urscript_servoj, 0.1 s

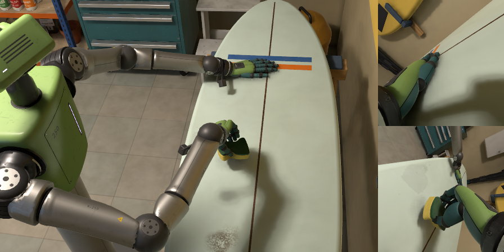R joints 72 10 -82 82 77 -49 -42, 546 154 958, 38 10 -92, -23 97 0, 34, tips 16 16 126, 21 66 126, 4 65 126, -13 64 122, -28 58 109. L joints 22 54 -27 63 33 -13 30, 637 592 831, 44 12 -89, -87 -22 -45, 28, tips 50 -106 74, 27 -144 96, 4 -154 101, -18 -145 97, -39 -123 85. Camera 625 -769 2075, -14 66 -73, 99 10 -10
servoj([1.2635, 0.1776, -1.4384, 1.4381, 1.3404, -0.8562, -0.7351]) # right
rq_move(164) # right
set_thumb([0.016, 0.016, 0.126]) # right
set_index([0.021, 0.066, 0.126]) # right
set_middle([0.004, 0.065, 0.126]) # right
set_ring([-0.013, 0.064, 0.122]) # right
set_little([-0.028, 0.058, 0.109]) # right
servoj([0.3847, 0.9426, -0.4696, 1.1028, 0.5685, -0.2337, 0.5167]) # left
rq_move(180) # left
set_thumb([0.050, -0.106, 0.074]) # left
set_index([0.027, -0.144, 0.096]) # left
set_middle([0.004, -0.154, 0.101]) # left
set_ring([-0.018, -0.145, 0.097]) # left
set_little([-0.039, -0.123, 0.085]) # left

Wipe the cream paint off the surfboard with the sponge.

servoj([1.2633, 0.2243, -1.4058, 1.3702, 1.3839, -0.8639, -0.8053]) # right
rq_move(205) # right
set_thumb([0.015, 0.028, 0.124]) # right
set_index([0.021, 0.060, 0.125]) # right
set_middle([0.004, 0.061, 0.125]) # right
set_ring([-0.012, 0.062, 0.121]) # right
servoj([0.4089, 0.9451, -0.5180, 1.0812, 0.6062, -0.2459, 0.5028]) # left
rq_move(188) # left
set_thumb([0.050, -0.105, 0.074]) # left
set_index([0.027, -0.142, 0.098]) # left
set_middle([0.004, -0.148, 0.108]) # left
set_ring([-0.017, -0.141, 0.101]) # left
